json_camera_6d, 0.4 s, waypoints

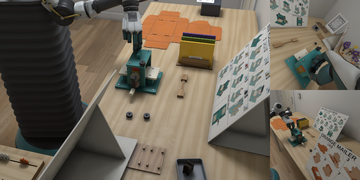R 6 -179 1188, 1 79 61, 10 61 -79, 14, tips 14 31 124, 24 61 125, 6 59 125, -10 43 56, -22 41 51. Base. Camera 720, -1 -79 -61
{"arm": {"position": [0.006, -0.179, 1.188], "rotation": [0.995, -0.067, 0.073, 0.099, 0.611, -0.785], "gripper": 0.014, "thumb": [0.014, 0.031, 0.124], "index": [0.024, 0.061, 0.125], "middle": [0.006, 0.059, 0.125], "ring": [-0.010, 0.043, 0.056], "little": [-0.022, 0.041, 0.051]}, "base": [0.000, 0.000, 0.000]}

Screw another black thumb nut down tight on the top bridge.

{"arm": {"position": [0.008, -0.181, 1.186], "rotation": [0.998, 0.032, -0.055, -0.063, 0.613, -0.787], "gripper": 0.019, "thumb": [0.014, 0.027, 0.124], "index": [0.024, 0.064, 0.125], "middle": [0.005, 0.062, 0.126], "ring": [-0.010, 0.043, 0.056], "little": [-0.021, 0.041, 0.051]}, "base": [0.000, 0.001, 0.000]}
